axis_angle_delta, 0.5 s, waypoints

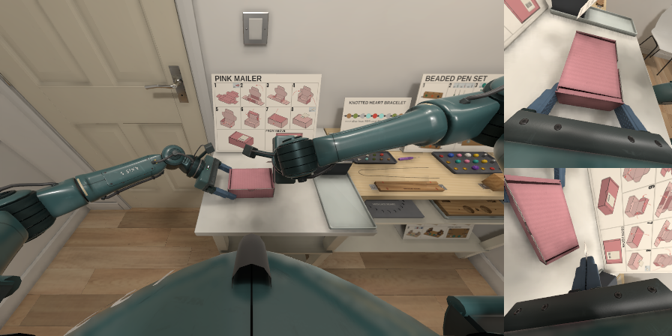R 474 -75 129, 70 2 -71, 71 1 71, 0. L 474 64 20, -1 -81 -59, -100 1 0, 92. Base. Head 0 46. Camera 110 0 476, 70 0 -72, 0 -100 0

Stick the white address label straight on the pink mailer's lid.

right position: -1.3 5.8 -1.0; rotation: 0.15 0.82 0.55 1.4
left position: 0.0 0.0 0.0; rotation: -0.18 0.40 -0.90 0.1; gripper: 9.1
base: 0.0 0.0 0.0
